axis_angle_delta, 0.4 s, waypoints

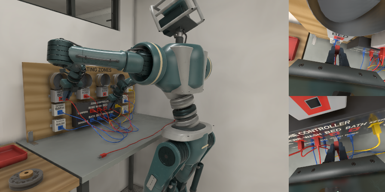R 599 21 929, 56 12 -82, 20 -98 0, 14. L 535 359 1037, 56 10 -82, 18 -98 0, 14. Base. Camera -494 762 1188, 70 -70 -13, -71 -71 2

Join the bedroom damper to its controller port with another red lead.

right position: 1.0 0.2 0.0; gripper: 0.0
left position: 0.9 0.2 0.0; gripper: 0.0
base: 0.0 0.0 0.0
